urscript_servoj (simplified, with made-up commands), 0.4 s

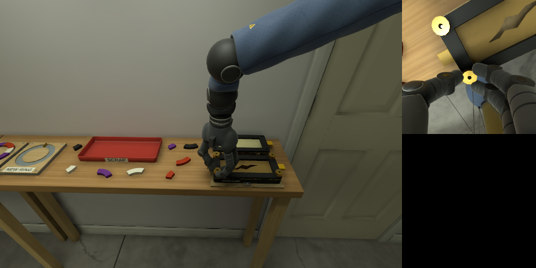R joints 128 21 -122 123 -58 21 -52, 606 -38 949, -1 0 -100, -51 -86 0, 12, tips 0 -20 176, 15 14 177, -15 14 177. Torso joints 581. Base. Head 2 35. Camera 144 -1 1414, 82 3 -58, 3 -100 0
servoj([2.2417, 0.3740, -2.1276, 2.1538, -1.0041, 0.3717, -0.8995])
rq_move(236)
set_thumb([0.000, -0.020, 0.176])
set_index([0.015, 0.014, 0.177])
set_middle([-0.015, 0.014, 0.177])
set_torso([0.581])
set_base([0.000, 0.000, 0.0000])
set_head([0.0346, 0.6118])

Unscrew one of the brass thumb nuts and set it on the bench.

servoj([2.2810, 0.3507, -2.1781, 2.1584, -0.9460, 0.3839, -1.6648])
rq_move(255)
set_thumb([0.000, -0.006, 0.171])
set_index([0.015, 0.004, 0.173])
set_middle([-0.015, 0.007, 0.175])
set_base([0.000, 0.000, -0.0002])
set_head([0.0331, 0.6130])
